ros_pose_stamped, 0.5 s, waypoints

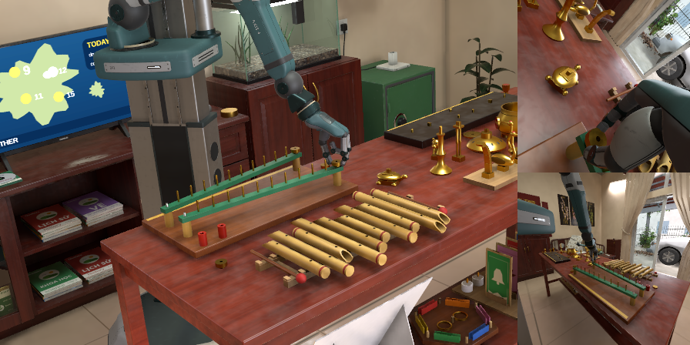R 135 595 872, 0 0 -100, 15 99 0, 11, tips 16 29 124, 16 66 126, 7 44 70. Base. Camera 1891 1069 1551, -87 -34 -36, -33 94 -10
pose: {position: {x: 0.1351, y: 0.5952, z: 0.8723}, orientation: {x: -0.077, y: -0.997, z: 0.000, w: 0.001}}
gripper: {position: 0.0108}
thumb: {thumb_x: 0.0155, thumb_y: 0.0291, thumb_z: 0.1242}
index: {index_x: 0.0156, index_y: 0.0658, index_z: 0.1256}
middle: {middle_x: 0.0065, middle_y: 0.0438, middle_z: 0.0702}
base: {forward: 0.0000, left: 0.0000, turn_left: 0.000}

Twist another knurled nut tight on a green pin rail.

pose: {position: {x: 0.1350, y: 0.5950, z: 0.8722}, orientation: {x: -0.077, y: -0.997, z: 0.001, w: 0.002}}
gripper: {position: 0.0160}
thumb: {thumb_x: 0.0049, thumb_y: 0.0259, thumb_z: 0.1240}
index: {index_x: 0.0249, index_y: 0.0680, index_z: 0.1255}
